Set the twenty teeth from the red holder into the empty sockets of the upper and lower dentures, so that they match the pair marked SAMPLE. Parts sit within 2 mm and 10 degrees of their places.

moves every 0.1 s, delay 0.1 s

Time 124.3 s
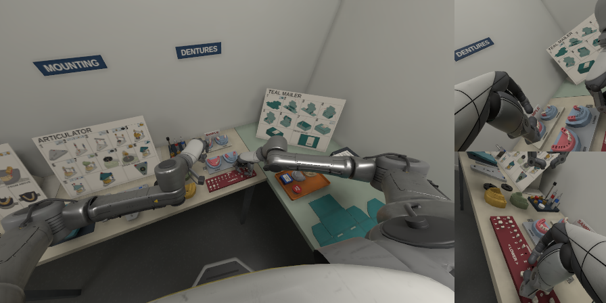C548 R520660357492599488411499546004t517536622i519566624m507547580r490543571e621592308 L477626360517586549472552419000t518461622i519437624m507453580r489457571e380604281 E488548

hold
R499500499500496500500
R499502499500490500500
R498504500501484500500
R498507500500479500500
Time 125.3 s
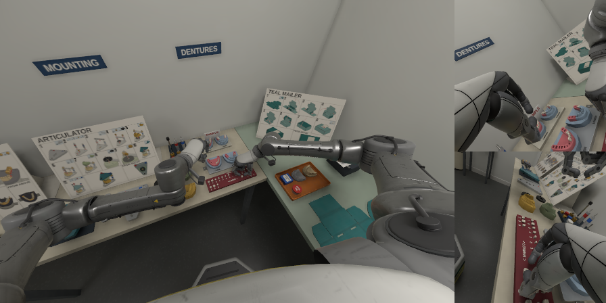C548 R519665356497599487400497499004t517536622i519566624m507547580r490543571e613584320 L477626360517586549472552419000t518461622i519437624m507453580r489457571e380604281 E488548

hold
R500499499
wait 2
R500502500500502499500
R500505500499504499500
R500506499499504500500
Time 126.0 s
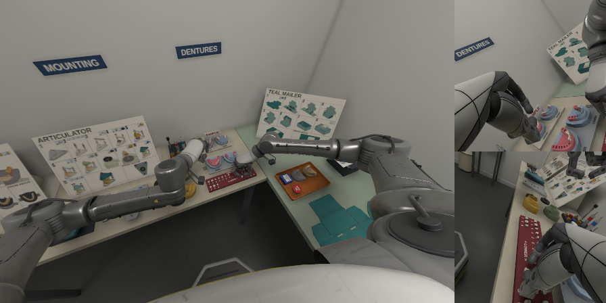C548 R519665357498599486400498499004t517536622i519566624m507547580r490543571e613585320 L477626360517586549472552419000t518461622i519437624m507453580r489457571e380604281 E488548

R500505499
R500503498
R500501498
hold
Rt500502500i500498500
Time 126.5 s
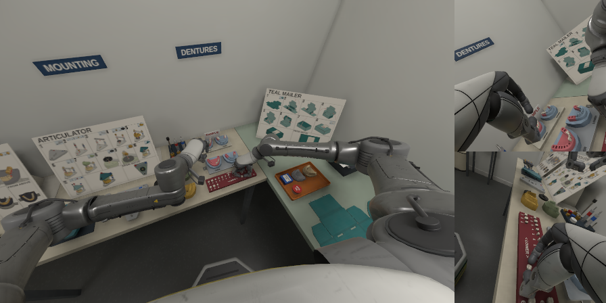C548 R520668357498599486400498502004t517536622i519566624m507547580r490543571e613586320 L477626360517586549472552419000t518461622i519437624m507453580r489457571e380604281 E488548

Rt501505500i501495500
Rt501505500i501494500
Rt501505500i501494500
Rt500501499i500499499
Rt500502499i500498498m500500499r500500499
R499500499m500500497r500501498
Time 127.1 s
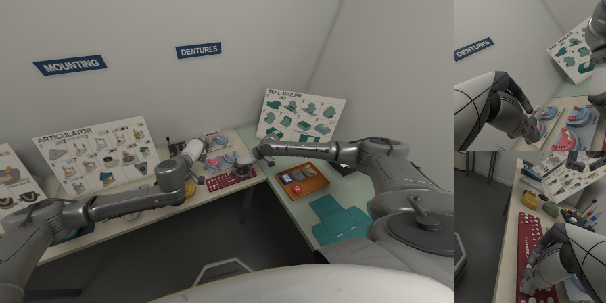C548 R520668357498599486400498502000t518540622i519562624m507547580r490543571e613586320 L477626360517586549472552419000t518461622i519437624m507453580r489457571e380604281 E488548

Rt500504499i500497499r500500497
Rm500500497r500501497
hold
hold
R500499499
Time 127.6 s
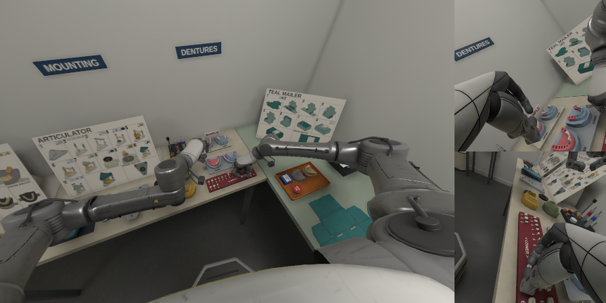C548 R519668357498599486400498502000t518540622i519561624m507547576r490544567e612586320 L477626360517586549472552419000t518461622i519437624m507453580r489457571e380604281 E488548

R500498499
R500496499
R499495499
hold
hold
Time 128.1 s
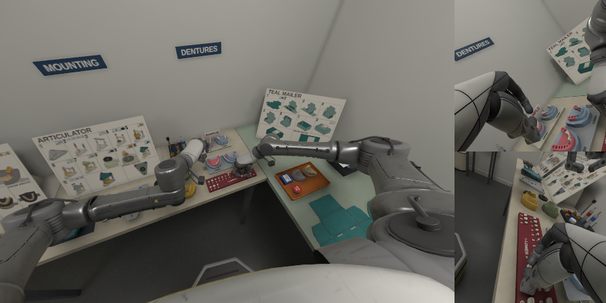C548 R519667357498599486400498502000t518541622i519561624m507547576r490544567e613586320 L477626360517586549472552419000t518461622i519437624m507453580r489457571e380604281 E488548

hold
R500494499
R499487501
R497480512501499500500
R494478525500498500500
R490481539500497500500
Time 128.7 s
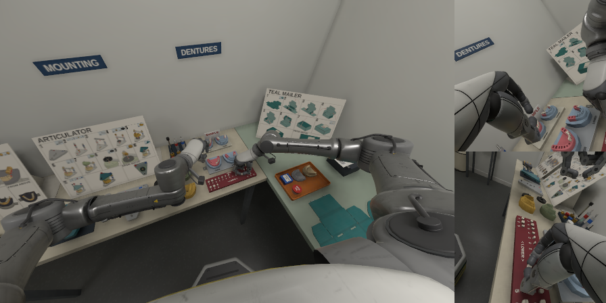C548 R519661361498599487400498501000t518541622i519561624m507547576r490544567e611583323 L477626360516585549472552419000t518461622i519437624m507453580r489457571e380604281 E488548

R487487548500496499500
R486492554500497499500
R487496552500497500500e451501526
R489498544501497500500
R492499533501497499500
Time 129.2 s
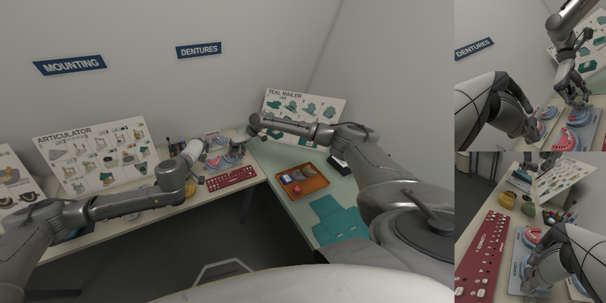C548 R513656386498599485400497494000t518541622i519561624m507547576r490544567e590583335 L477626360516586549473552419000t518461622i519437624m507453580r489457571e381604280 E488548

R495502518
R498505506
R500504500
Rt500502499
R500500499501500500500
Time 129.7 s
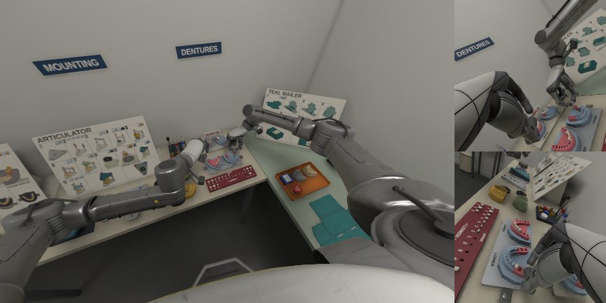C548 R511658394500599485400498492000t518541622i519561624m507547576r490544567e583584337 L477625360517585549472552419000t518461622i519437624m507453580r489457571e380604280 E488548

hold
hold
R500502499
R500505499
R500505498t499503500
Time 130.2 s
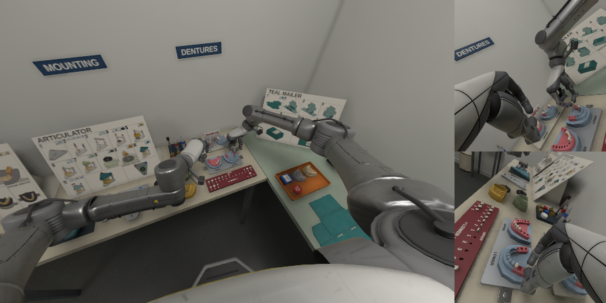C548 R512659394500599486400498492000t518540622i519561624m507547576r490544567e583585337 L477626360517586549472552419000t518461622i519437624m507453580r489457571e380604281 E488548

R500503498t499503500
R500502499t499503499
R500502499t499503499
Rt499503499
R500501498t499503499
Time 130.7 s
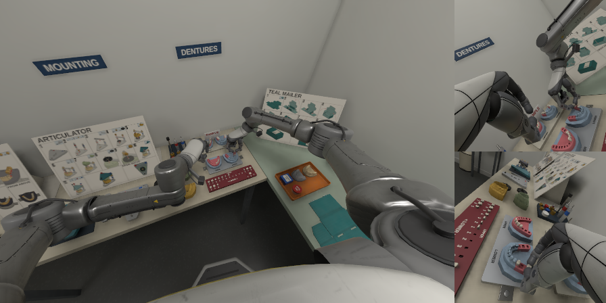C548 R511661394499599486400498492000t518541622i519561624m507547576r490544567e582586337 L477626360517585549472552419000t518461622i519437624m507453580r489457571e380604281 E488548

Rt499502499
Rt499502499
Rt499502499
Rt499502499
Rt499502500
Rt500501500i500499500
Rt500499500i500501500
hold
Rt500499500i500501500
Rt500499500i500502500
Rt499496500i499504500
Rt499495500i499505500
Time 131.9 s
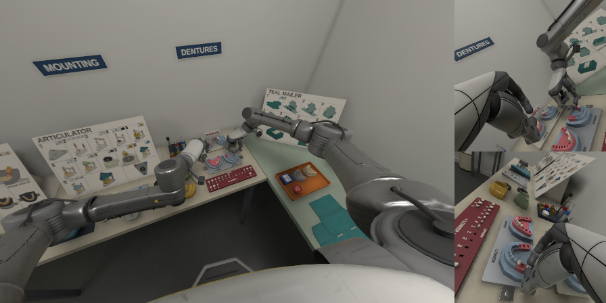C548 R511662394500599486400498492000t518539622i519563623m507547576r490544567e582586337 L477626360517586549472552419000t518461622i519437624m507453580r489457571e380604281 E488548

Rt499495500
R500499499m500500501r500500501
R500498499t500500501m500500502r500499502
R500493499t500501500m500500502r500499503
R501488497500502500500m500500502r500499503
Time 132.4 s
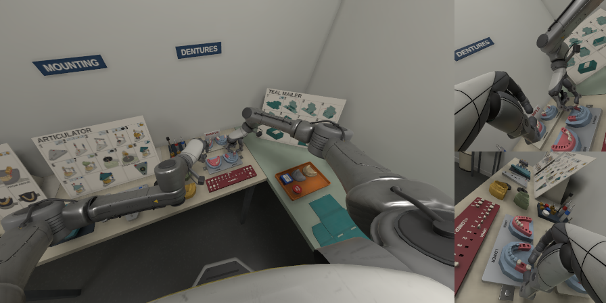C548 R511661394500599486400498492005t517535622i518567623m507546577r490544569e583585337 L477626360517586549472552419000t518461622i519437624m507453580r489457571e380604280 E488548

R505486492501511500500m500500502
R511487484501521500500m500500502e543490487
R518492474500531500500m500501502
R521497466500537501500e559497468
R523500460500539501500e556515456
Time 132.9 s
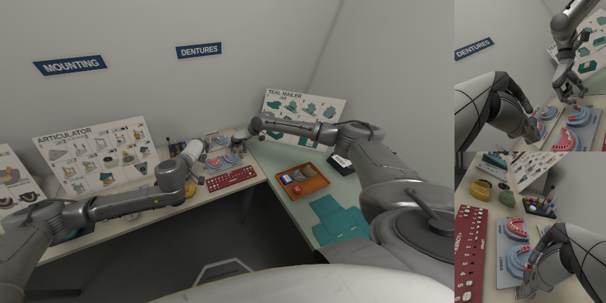C548 R518657385495599488406500534005t517535622i518567623m507547580r490543571e606581327 L477626360517586549472552419000t518461622i519437624m507453580r489457571e380604280 E488548

R522500458500539502500e546531448
R521502459500539502500e535542443
R521505461500540501500
R519512467501538500500
R515518475501533500500
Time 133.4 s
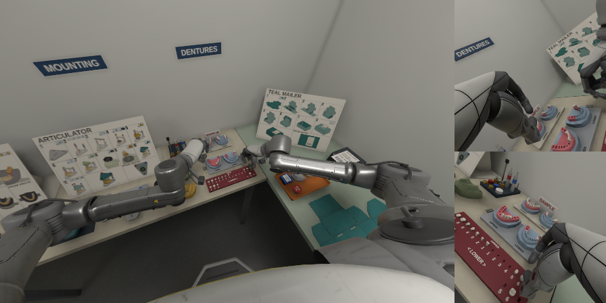C548 R528659365487599494450498587005t517535622i518567623m507547580r490543571e622601299 L477626360517586549472552419000t518461622i519437624m507453580r489457571e380604281 E488548

R508519485500522500500
R503516493500510499500
R500510498
hold
hold
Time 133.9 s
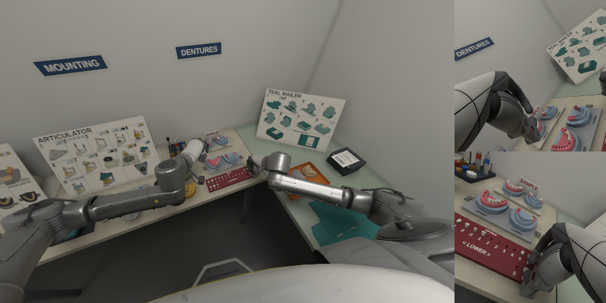C548 R531665362486599497469498595005t517535622i518567623m507547580r490543571e620611290 L477626360517586549472552419000t518461622i519437624m507453580r489457571e380604281 E488548

hold
R500502499
R499506499
R499507499
R500506499
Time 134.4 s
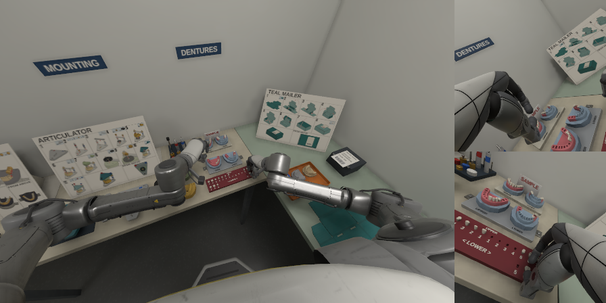C548 R531667362486599497469498595005t517535622i518567623m507547580r490543571e619612290 L477626360517586549472552419000t518461622i519437624m507453580r489457571e380604281 E488548

R500504499
R500502499
Ri500500501
hold
Rt500501500i500500501
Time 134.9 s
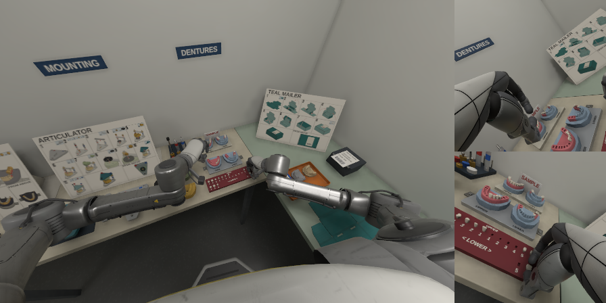C548 R531669362486599498469498595005t517535622i519565623m507547580r490543571e619613289 L477626360517586549472552419000t518461622i519437624m507453580r489457571e380604281 E488548

Rt500504500i500497500
Ri500496500
Rt500504500i500496500
Rt500504501i500496501
Rt500499500i500499500
Rt500502499i500498499m500500499r500500499
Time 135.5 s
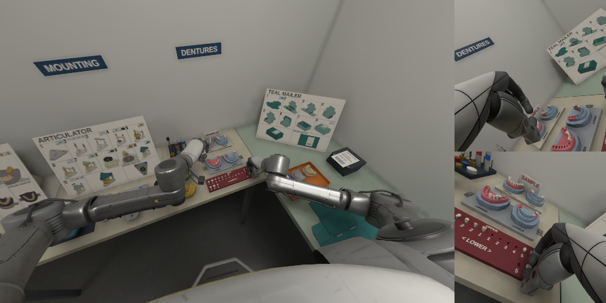C548 R531668362486599498469498595000t518539623i519561624m507547580r490543571e619613289 L477626360517585549472552419000t518461622i519437624m507453580r489457571e380604281 E488548

Rm500500497r500501497
Rt500503499m500500496r500500497
Rr500500497
Rm500500497r500501498
hold
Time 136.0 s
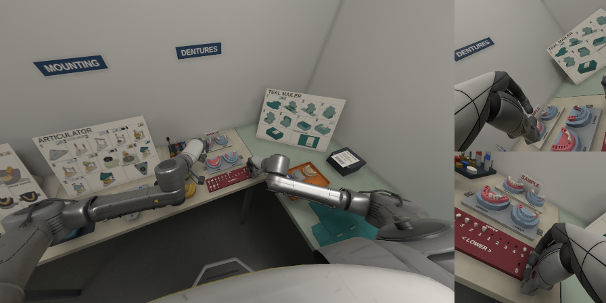C548 R531669362486599498469498595000t518539622i519561623m507547576r490544567e619613289 L477626360517586549472552419000t518461622i519437624m507453580r489457571e380604281 E488548

hold
R500499499
R500498499
R499497499
R499495499
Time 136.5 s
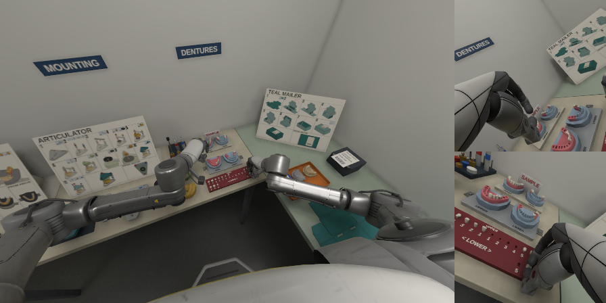C548 R531668362486599497469498595000t518539622i519561623m507547574r490545566e619612289 L477626360517586549472552419000t518461622i519437624m507453580r489457571e380604281 E488548

R500495499
R500496499
hold
hold
hold
R500493499
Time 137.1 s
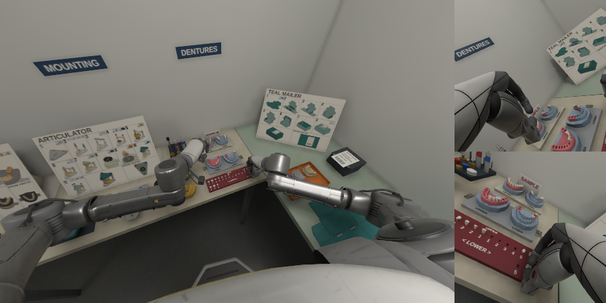C548 R531667362486599497469498595000t518540622i519561623m507547574r490545566e620612290 L477626360517586549472552419000t518461622i519437624m507453580r489457571e380604281 E488548

R499487500500498500500
R495480506500490500500
R489478513500479500500
R484480523500469500500
R479485530500463500500
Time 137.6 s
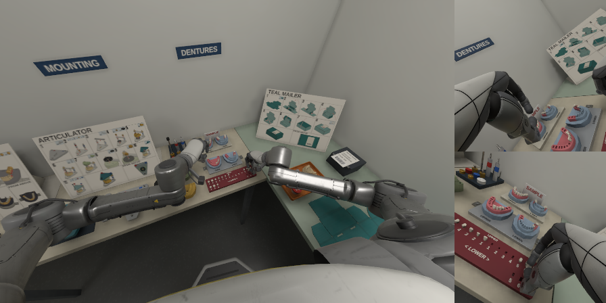C548 R528660366488599495450498586000t518540622i519561623m507547574r490545566e621600302 L477626360516585549472552419000t518461622i519437624m507453580r489457571e380604281 E488548

R477491535500461500500m500500499r500500499
R476495537500460501500t500501500i500499500
R481495530500468501500t500501501i500499501m499500506r500499505
R489494515500484501500t500502501i500497501
Rt500503501i500496501
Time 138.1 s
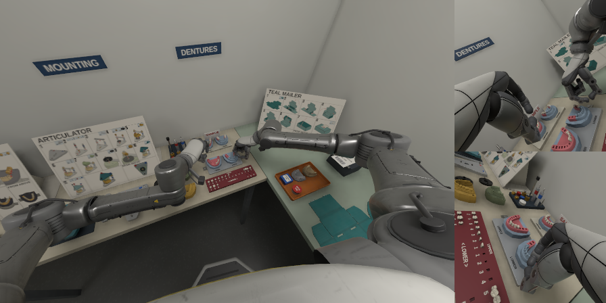C548 R518657382493599488408499540000t518542622i519560624m507547577r490544569e609580325 L477626360516586549473552419000t518461622i519437624m507453580r489457571e381604280 E488548

Rt500500501i500499500
Rt501503499i501496498m500500499r500500499
Rt501504499m500500497r500500497
hold
R503501494500506500500t500502499i500499499
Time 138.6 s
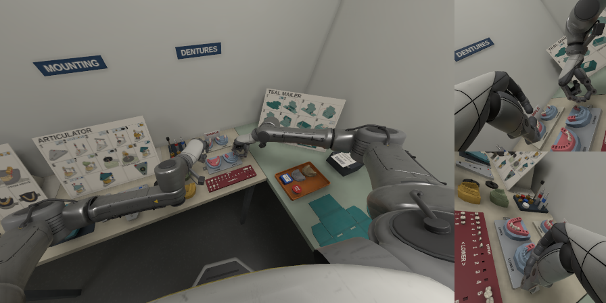C548 R518657382493599488408498539000t519544622i520557624m507547578r490544569e608580326 L477626360516586549472552419000t518461622i519437624m507453580r489457571e380604281 E488548

R508504485500515500500t499496500i499504500m500500501r500500501
R513508476500524500500t499492500i499508500m500500502r500500503
R515510471500530500500t499492500i499508500m500500502
R514511472500530500500t499494500m500500502
R511511477501526500500
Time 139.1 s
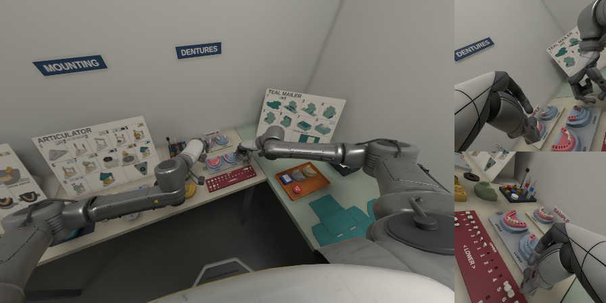C548 R523660373490599490428499570003t517537622i519565624m507547579r490544571e619592310 L477626360517586549472552419000t518461622i519437624m507453580r489457571e380604281 E488548

R506510485501517500500
R502511493
R500508498500502500500
hold
hold
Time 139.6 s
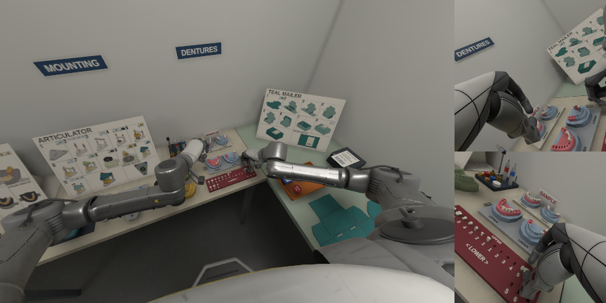C548 R526665368487599493444499583005t517535622i519566624m507547580r490544571e620600303 L477626360517586549472552419000t518461622i519437624m507453580r489457571e380604281 E488548

hold
R499502498
R499505498
R499505498
R499504499
